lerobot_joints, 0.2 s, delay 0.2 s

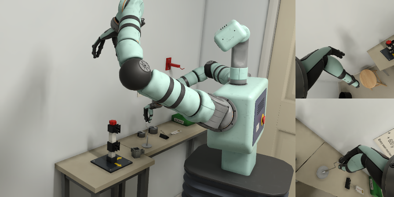R joints 77 69 -92 102 -154 70 -105, 543 -309 155, 0 0 -100, 92 -40 0, 3, tips 13 32 105, 18 47 106, 4 47 106. L joints 112 78 -54 99 137 -125 93, 450 245 595, 0 0 -100, -100 0 0, 81, tips 13 10 103, 18 -89 104, 3 -89 105. Torso joints 287. Base. Camera -241 1282 826, 43 -85 -29, -88 -46 6
{"right_j1.pos": 77.2, "right_j2.pos": 69.0, "right_j3.pos": -91.8, "right_j4.pos": 102.3, "right_j5.pos": -154.2, "right_j6.pos": 70.0, "right_j7.pos": -105.3, "right_grip.pos": 3, "right_thumb_x.pos": 12.6, "right_thumb_y.pos": 31.8, "right_thumb_z.pos": 104.7, "right_index_x.pos": 17.7, "right_index_y.pos": 47.4, "right_index_z.pos": 105.5, "right_middle_x.pos": 3.5, "right_middle_y.pos": 46.7, "right_middle_z.pos": 105.7, "left_j1.pos": 111.7, "left_j2.pos": 77.8, "left_j3.pos": -54.3, "left_j4.pos": 99.4, "left_j5.pos": 137.1, "left_j6.pos": -125.5, "left_j7.pos": 92.8, "left_grip.pos": 100, "left_thumb_x.pos": 12.7, "left_thumb_y.pos": 10.3, "left_thumb_z.pos": 103.3, "left_index_x.pos": 17.8, "left_index_y.pos": -89.0, "left_index_z.pos": 104.3, "left_middle_x.pos": 3.4, "left_middle_y.pos": -89.5, "left_middle_z.pos": 105.3, "t1.pos": 286.6, "forward.pos": 0.0, "left.pos": 0.0, "turn_left.pos": 0.0}

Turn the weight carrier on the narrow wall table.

{"right_j1.pos": 77.2, "right_j2.pos": 69.0, "right_j3.pos": -91.8, "right_j4.pos": 102.3, "right_j5.pos": -154.2, "right_j6.pos": 70.0, "right_j7.pos": -105.3, "right_grip.pos": 0, "right_thumb_x.pos": 13.6, "right_thumb_y.pos": 39.5, "right_thumb_z.pos": 101.6, "right_index_x.pos": 17.3, "right_index_y.pos": 42.0, "right_index_z.pos": 103.4, "right_middle_x.pos": 3.4, "right_middle_y.pos": 43.0, "right_middle_z.pos": 104.1, "left_j1.pos": 111.7, "left_j2.pos": 77.8, "left_j3.pos": -54.3, "left_j4.pos": 99.4, "left_j5.pos": 137.1, "left_j6.pos": -125.5, "left_j7.pos": 92.8, "left_grip.pos": 100, "left_thumb_x.pos": 12.7, "left_thumb_y.pos": 10.3, "left_thumb_z.pos": 103.3, "left_index_x.pos": 17.8, "left_index_y.pos": -89.0, "left_index_z.pos": 104.3, "left_middle_x.pos": 3.4, "left_middle_y.pos": -89.5, "left_middle_z.pos": 105.3, "t1.pos": 286.6, "forward.pos": 0.0, "left.pos": 0.2, "turn_left.pos": 0.0}
